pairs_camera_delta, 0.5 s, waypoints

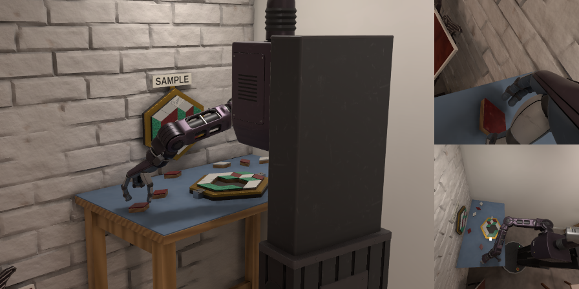R -219 149 1471, 0 98 21, -96 -6 28, 48, tips 13 9 104, 20 70 105, 5 70 105, -8 34 55, -18 33 50. Base. Camera 494, 0 -98 -21

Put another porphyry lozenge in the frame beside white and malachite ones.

position x=+0 y=+19 z=+4 rotation rx=+0.0 ry=+0.1 rz=+0.0 grip=-16 thumb thumb_x=+0 thumb_y=+8 thumb_z=+0 index index_x=+0 index_y=-9 index_z=+0 middle middle_x=+1 middle_y=-9 middle_z=+0 ring ring_x=+0 ring_y=+0 ring_z=+0 little little_x=+1 little_y=+0 little_z=-1 | base forward=+0 left=+0 turn_left=+0.0
